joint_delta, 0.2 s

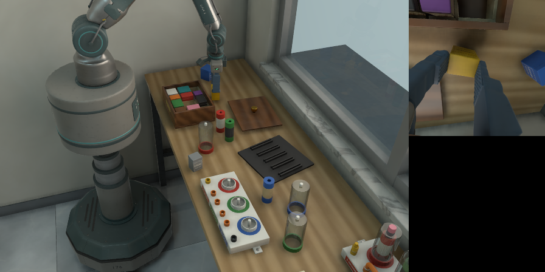R joints -11 44 114 25 22 -10, 511 134 70, 0 16 -99, 5 99 16, 46. Torso joints 217. Base. Camera 328 -1418 1000, 7 78 -62, 100 -10 -1

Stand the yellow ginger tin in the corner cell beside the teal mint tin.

R500439510456546549490 B500500500
